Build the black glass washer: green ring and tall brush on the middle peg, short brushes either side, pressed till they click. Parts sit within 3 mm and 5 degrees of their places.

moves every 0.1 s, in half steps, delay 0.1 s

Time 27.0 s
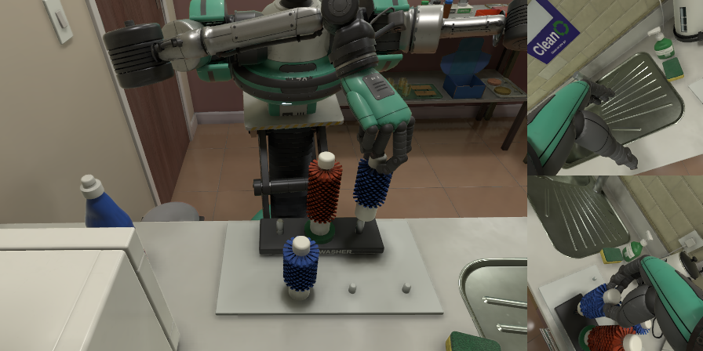C540 R540585354501600499551499414020t515529624i524563626m506563626r490541559l478540554e444555391 L612557352499600500493500600096t515512623i521394624m504394625r487393622l472396602e638562436

R497514506502496500500
R497514504502496500500
hold
R500502500t499506499r500501499
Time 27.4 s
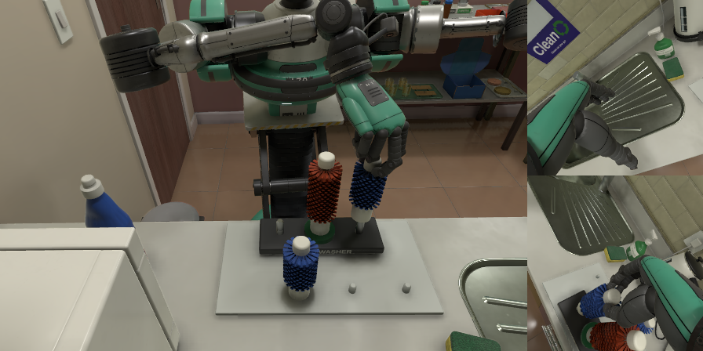C540 R539588355500600500554500416020t515529624i524563626m506563626r490541559l478540554e443556391 L612557352499600500493500600096t515512623i521394624m504394625r487393622l472396602e638562436

hold
hold
R504504499
R506510499
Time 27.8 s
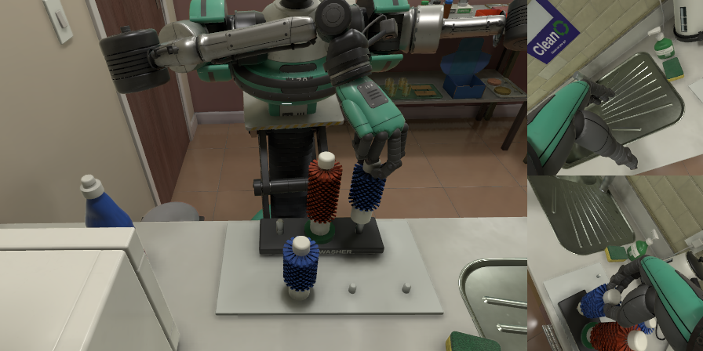C540 R539588355500600501554500416020t514528624i524563625m506563626r490542559l478540553e444556390 L612557352499600500493500600096t515512623i521394624m504394625r487393622l472396602e638561436

R504514499
R502514498
R500512500
R500510502
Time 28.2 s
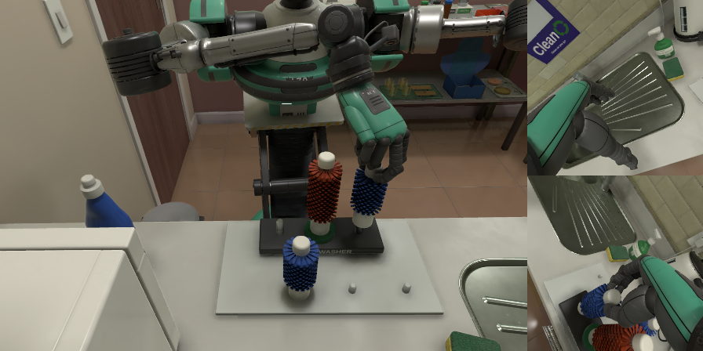C540 R540591354500600501554500416020t514528624i524563625m506563626r490542559l478540553e444558390 L612557352499600500493500600096t515512623i521394624m504394625r487393622l472396602e638561436

R498506500t501507498
R500502500
hold
hold
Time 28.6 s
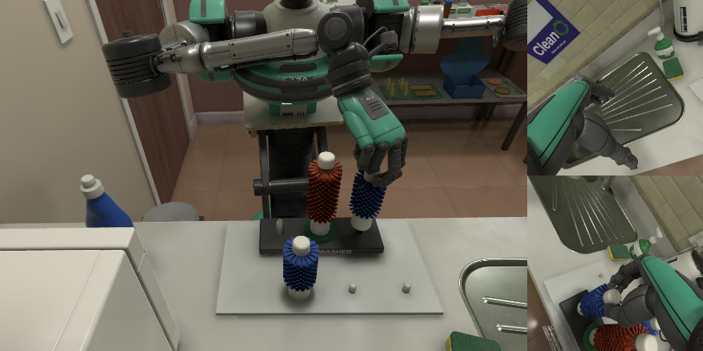C540 R540593354500600501554500416020t515529624i524563625m506563626r490542559l478540553e444558390 L612557352499600500493500600096t515512623i521394624m504394625r487393622l472396602e638561436

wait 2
R497510504
R497522504
R497528504
R499526504
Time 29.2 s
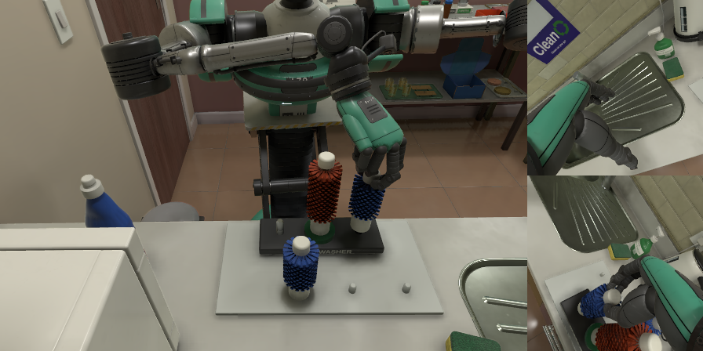C540 R540596355500600500554500416020t515529624i524563625m506563626r490542559l478540553e443560390 L612557352499600500493500600096t515512623i521394624m504394625r487393622l472396602e638561436

R500526502
R500526500
R500534500
R498544500
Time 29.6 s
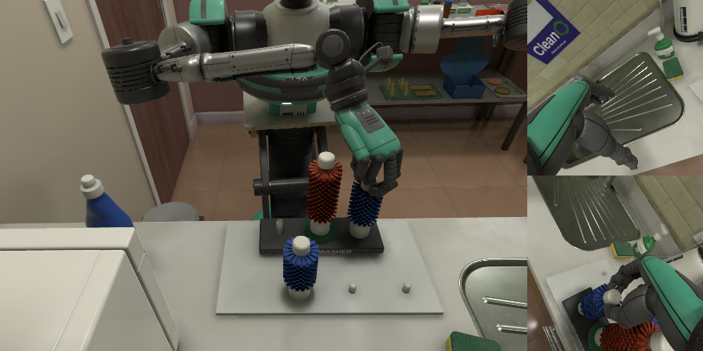C540 R540599355501600500554499416020t515528624i523562625m506563625r490542559l478540553e443561390 L612557353499600500493500600096t515512623i521394624m504394625r487393622l472396602e638561437

R498546498502500502500
R498542498
R498530498
R498518498
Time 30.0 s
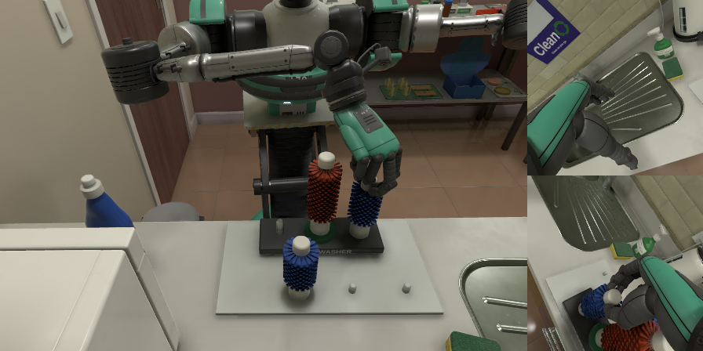C540 R540599356501600499554498416020t515528624i523563625m506563625r490542559l478540553e442561390 L612557353500600500493500600096t515512623i521394624m504394625r487393622l472396602e638562437

R498506498
R500494500
R500492500
hold
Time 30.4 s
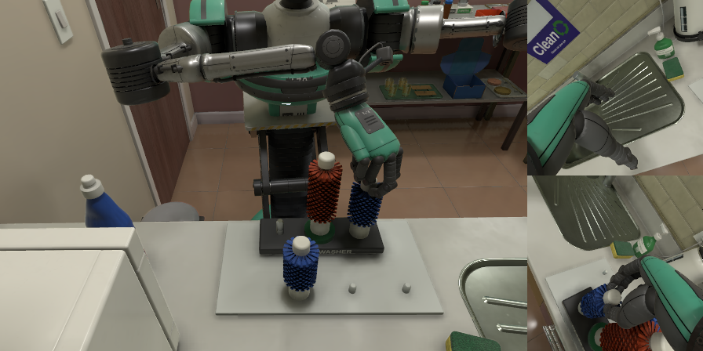C540 R540599355500600500554500416020t515528624i524563625m506563626r490542559l478540553e443561390 L612557352499600500493500600096t515512623i521394624m504394625r487393622l472396602e638562436

hold
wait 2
Rt500505499m500497499
Rt500502500i500499500m500499500
Rt500499500i500501500m500501500
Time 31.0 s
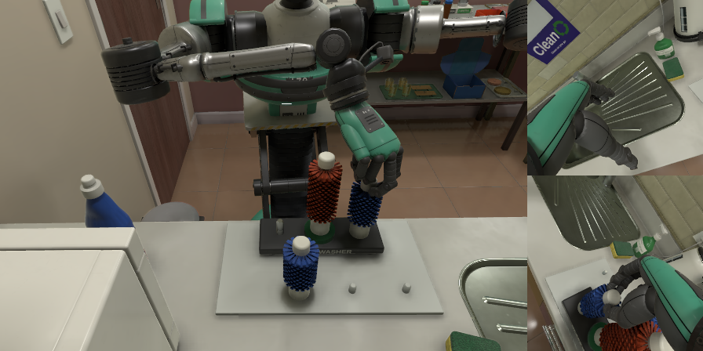C540 R540598355500600500554500416021t515527624i524563625m506563626r490542559l478540553e443561390 L612557352499600500493500600096t515512623i521394624m504394625r487393622l472396602e638561436

Rt500499500i500502500m500502500
Rt500499500i500503500m500503500
Rt500498500i500503500m500503500
Rt500495500i500507500m500507500r500500501l500500501
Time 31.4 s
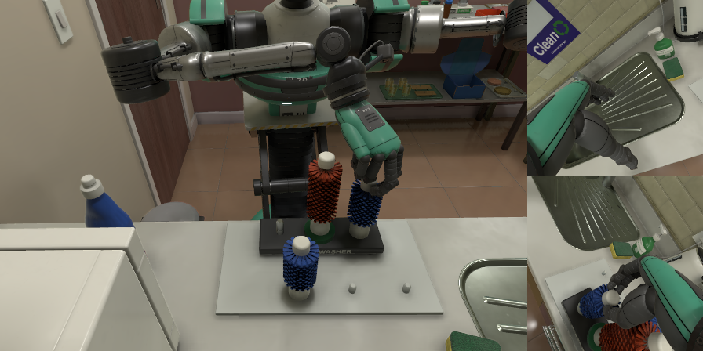C540 R540598355500600500554500416025t515526624i524565625m506566626r490542559l478540553e443560390 L612557352499600500493500600096t515512623i521394624m504394625r487393622l472396602e638561436

Rr500500503l501499502
Rt500498500i500504500r500500504l501498503
Rl501498503
Rr500500502
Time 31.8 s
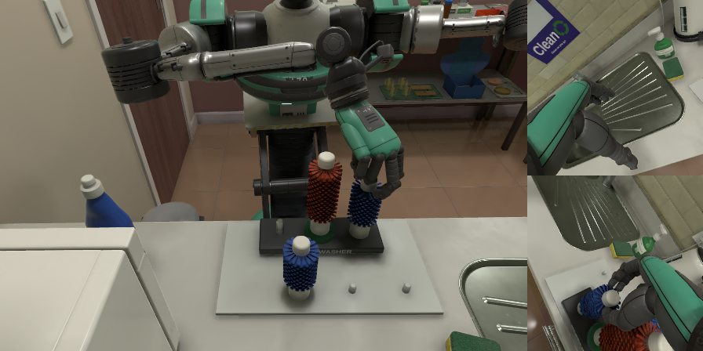C540 R540598355500600500554500416035t515522624i524571625m506572626r490542562l479538557e443560390 L612557352499600500493500600096t515512623i521394624m504394625r487393622l472396602e638561436

Rr500500502l500500502
hold
Rr500500502
Rr500499501l500501501
R500498502r500499501
R500488502r500499501
R500474500
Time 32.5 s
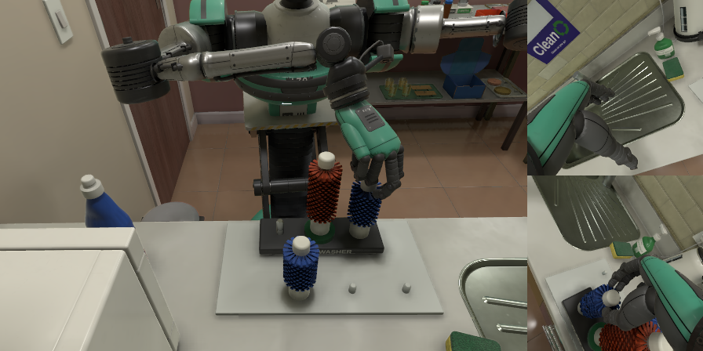C540 R540597355500600500554500416035t515522624i524571625m506572626r490541565l479539559e443560390 L612557352499600500493500600096t515512623i521394624m504394625r487393622l472396602e638561436

R500458500
R498452498i500501500
R496452485
R492464466
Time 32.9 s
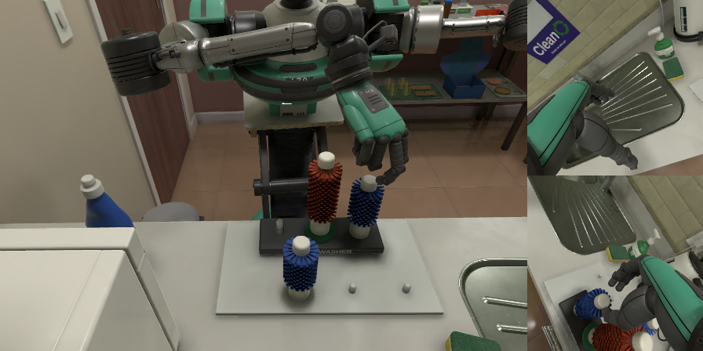C540 R539588354500600500554500416035t515522624i524572625m506572626r490540566l479539559e444556390 L612557352499600500493500600096t515512623i521394624m504394625r487393622l472396602e638561436

R486486439
R480506417
R465520411
R447524416
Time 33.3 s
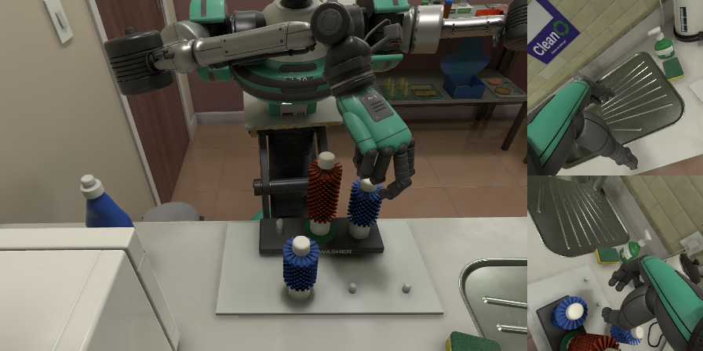C540 R535588339500600501554501416035t515522624i524572625m506572626r490540566l479539559e444558390 L612557352499600500493500600096t515512623i521394624m504394625r487393622l472396602e638562436

R424524436
R407522460500500498500
R406518480
R415518489
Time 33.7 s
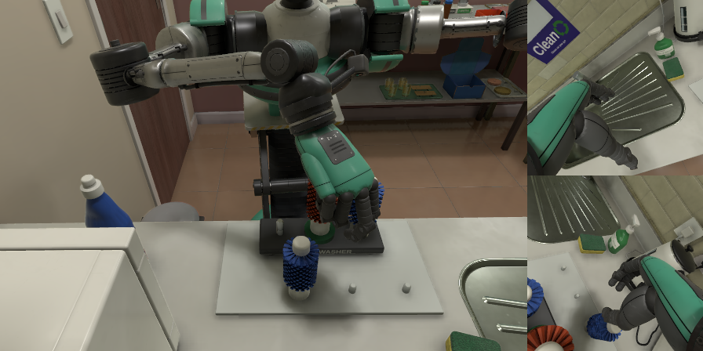C540 R517593329501600501554500416035t515522624i524572625m506572626r490540566l479539559e433563393 L612557352499600500493500600096t515512623i521394624m504394625r487393622l472396602e638562436

R442522494
R470526497
R488518500
hold
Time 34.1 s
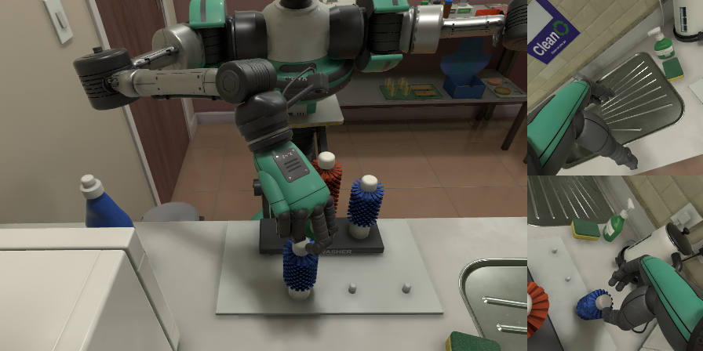C540 R508598328501600501554500416035t515522624i524572625m506572626r490540566l479539559e427566395 L612557352499600500493500600096t515512623i521394624m504394625r487393622l472396602e638562437

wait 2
R500500500
R500502500
R500510500
R498518502
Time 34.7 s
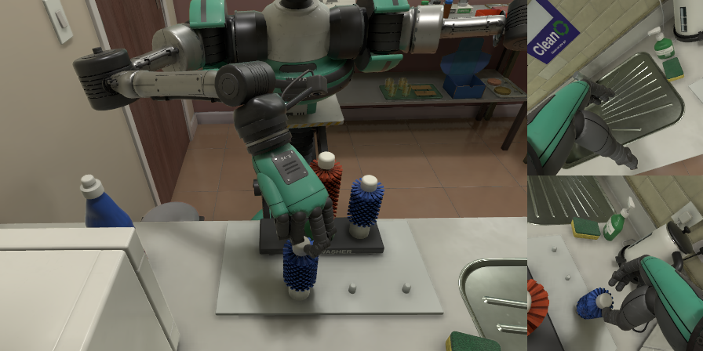C540 R508598328501600501554500416035t515522624i524572625m506572626r490540566l479539559e427566395 L612557352499600500493500600096t515512623i521394624m504394625r487393622l472396602e638561436

R496522501
R498520502t500503500i500497500m500497499
R500520502t501504500i500498500
R500518502t500502500i500498500
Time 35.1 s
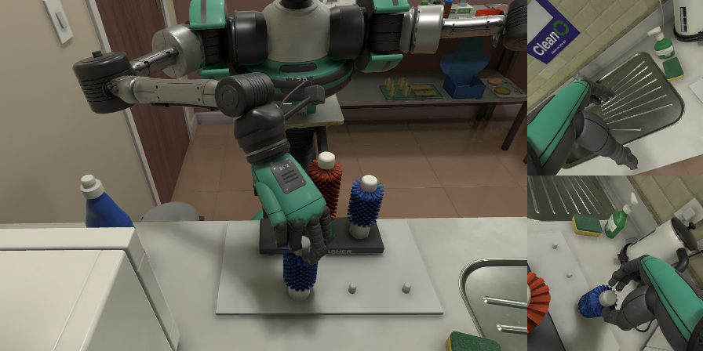C540 R508602328501600501554500416032t515523624i524571626m506570625r490540566l479539559e426568396 L612557352499600500493500600096t515512623i521394624m504394625r487393622l472396602e638561436

R500512500i500499500
hold
hold
Rt500503500i500497500m500498500
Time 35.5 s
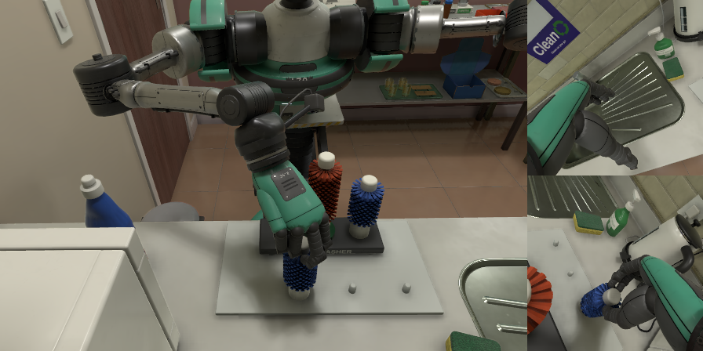C540 R508605328500600501554500416030t515525624i524569625m506569625r490540566l479539559e426569396 L612557352499600500493500600096t515512623i521394624m504394625r487393622l472396602e638561436

Rt500505500i500495500m500496500
Rt500505500i500495500m500496500
Rt500505500i500494500m500496500
Rt500500499i500499500m500496501
Rm500496500
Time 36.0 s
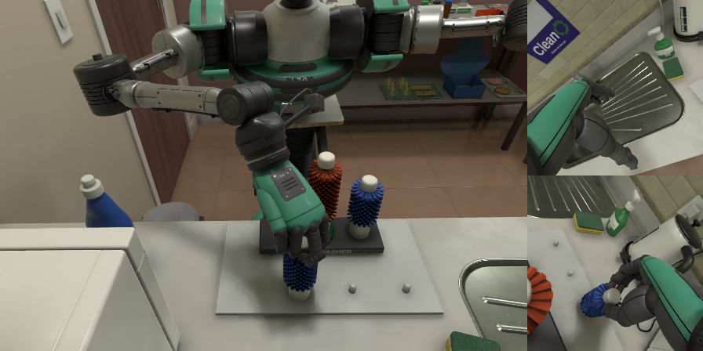C540 R508605328500600501554500416021t515528625i524564626m506564625r490540566l479539559e426569396 L612557352499600500493500600096t515512623i521394624m504394625r487393622l472396602e638561436

Rt501505499i500497499m500500499
Rt501509499i500496499m500500499r500500498l500500498
Rt501508499r500500497
Rt500506499l501500497
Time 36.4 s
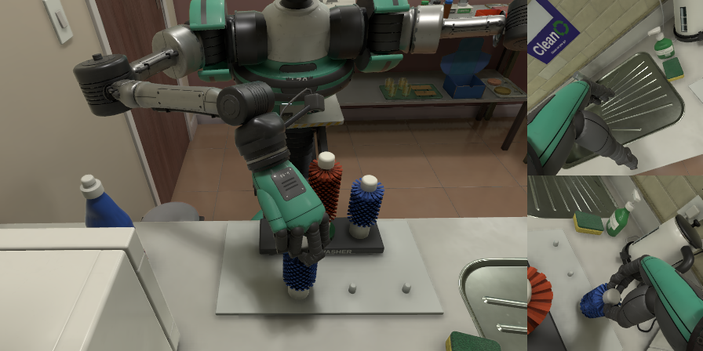C540 R508605328500600501554500416020t515529624i524564626m506564625r490540565l479539558e426569396 L612557352499600500493500600096t515512623i521394624m504394625r487393622l472396602e638561436

Ri499496499m500498499r500500497
Rr500501498l500501498
hold
R500498500
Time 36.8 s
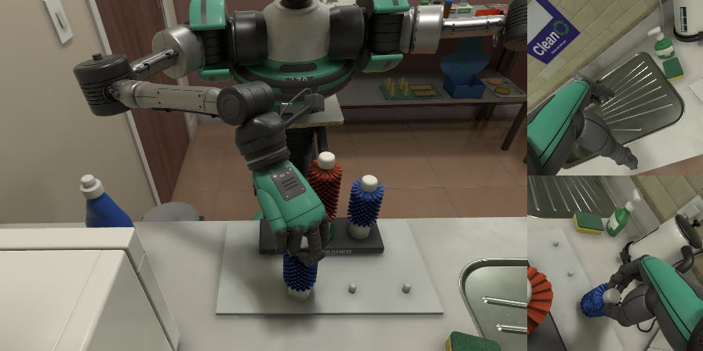C540 R508605328500600501554500416020t514529625i524564626m506564625r490541561l479540555e426569396 L612557352499600500493500600096t515512623i521394624m504394625r487393622l472396602e638561436

R500486500
R500474502
R500466502t501506499r499500499
R500462502
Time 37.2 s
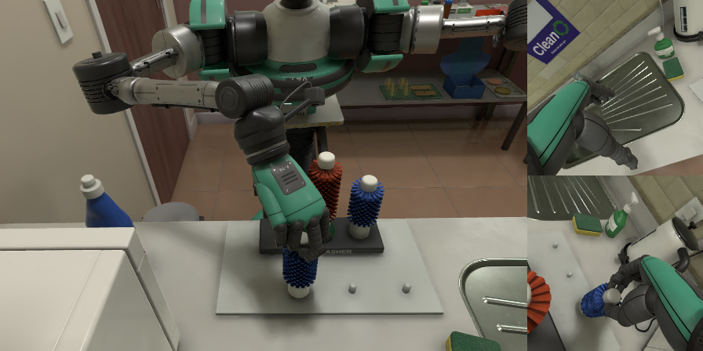C540 R508600328501600501554500416020t514529625i524564626m506564625r490541561l478540555e426567396 L612557352499600500493500600096t515512623i521394624m504394625r487393622l472396602e638561436

R499448506500498502500i499495499l500500499
R498438514500496500500t502507498r500501499
R492446537500494500500
R483464562500494500500r500501499l501500499
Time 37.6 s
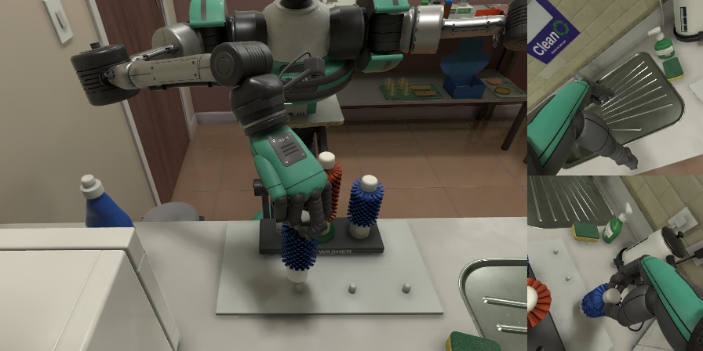C540 R507589332500600500556500417020t515529624i524564626m506564625r490542560l478540554e425563397 L612557352499600500493500600096t515512623i521394624m504394625r487393622l472396602e638561436

R478478583500494500500
R474484591500494500500e449492538
R478488581e455490537
R485492566502496500500
